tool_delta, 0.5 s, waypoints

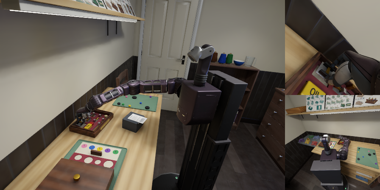R -349 615 898, -11 99 11, -95 -13 28, 17, tips 13 19 104, 13 58 105, 5 37 53, -9 35 47, -18 35 43. Base. Camera 669, 3 41 91, 100 -8 0

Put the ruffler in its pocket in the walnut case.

R499499510499500500485t501514497i502487497m500500500r501499500l501499501 B500500500
